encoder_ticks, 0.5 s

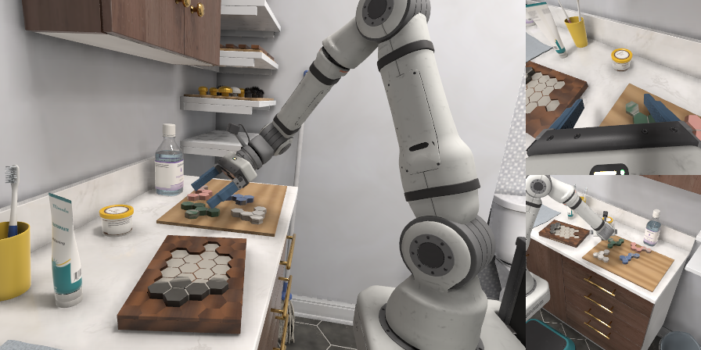R joints 42 17 121 74 56 47, 529 -185 979, 68 46 -58, 59 -81 5, 110. Torso joints 421. Camera 306 523 1213, 12 -96 -24, -99 -14 6
2526,2245,3429,2884,2680,2587,110,421

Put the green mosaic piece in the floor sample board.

2575,2331,3326,2856,2677,2654,110,421
